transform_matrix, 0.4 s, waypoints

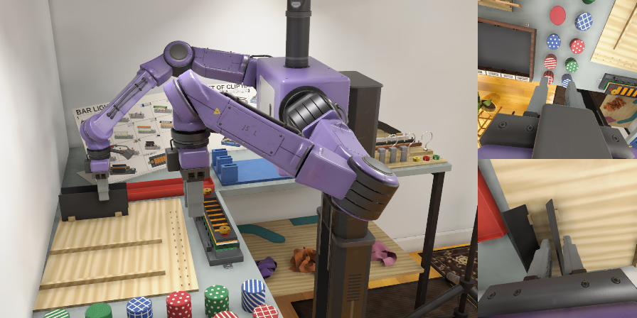R 603 -157 908, 0 0 -100, -6 100 0, 23. L 350 420 1132, 0 0 -100, 10 -99 0, 32. Base. Camera 378 1251 1540, -13 -93 -36, -99 14 -1
right matrix: -0.998 -0.064 0.001 0.603 -0.064 0.998 -0.002 -0.157 0.000 -0.002 -1.000 0.908; gripper: 0.023
left matrix: 0.995 0.105 0.001 0.350 0.105 -0.995 -0.004 0.420 0.000 0.004 -1.000 1.132; gripper: 0.032
base: 0.000 0.000 0.000

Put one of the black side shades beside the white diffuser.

right matrix: -0.998 -0.064 0.001 0.603 -0.064 0.998 -0.002 -0.157 -0.001 -0.002 -1.000 0.917; gripper: 0.000
left matrix: 0.995 0.105 0.001 0.350 0.105 -0.995 -0.004 0.421 0.000 0.004 -1.000 1.132
